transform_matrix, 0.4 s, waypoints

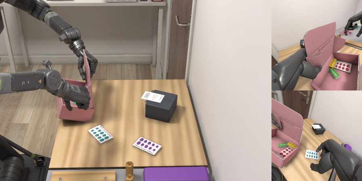R 408 -229 171, -8 25 -97, 94 34 0, 28, tips 15 17 125, 15 76 125, 7 44 74, -10 40 66, -21 39 60. L 414 53 117, -9 -56 -82, -92 37 -15, 0, tips 23 -41 121, 16 -58 124, 7 -45 63, -10 -43 56, -22 -41 51. Base. Camera 582 -1338 1000, 3 82 -57, 100 -4 1
right matrix: -0.325 0.942 -0.084 0.408 0.909 0.335 0.248 -0.229 0.262 0.004 -0.965 0.171; gripper: 0.028; thumb: 0.015 0.017 0.125; index: 0.015 0.076 0.125; middle: 0.007 0.044 0.074; ring: -0.010 0.040 0.066; little: -0.021 0.039 0.060
left matrix: -0.391 -0.916 -0.088 0.414 -0.741 0.370 -0.560 0.053 0.546 -0.154 -0.824 0.117; gripper: 0.000; thumb: 0.023 -0.041 0.121; index: 0.016 -0.058 0.124; middle: 0.007 -0.045 0.063; ring: -0.010 -0.043 0.056; little: -0.022 -0.041 0.051
base: 0.000 0.000 0.000

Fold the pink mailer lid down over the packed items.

right matrix: -0.325 0.942 -0.083 0.408 0.909 0.335 0.248 -0.229 0.262 0.005 -0.965 0.172; middle: 0.007 0.043 0.074
left matrix: -0.389 -0.917 -0.085 0.419 -0.743 0.367 -0.559 0.054 0.544 -0.154 -0.825 0.119; thumb: 0.017 -0.055 0.115; index: 0.019 -0.039 0.116; little: -0.021 -0.041 0.051
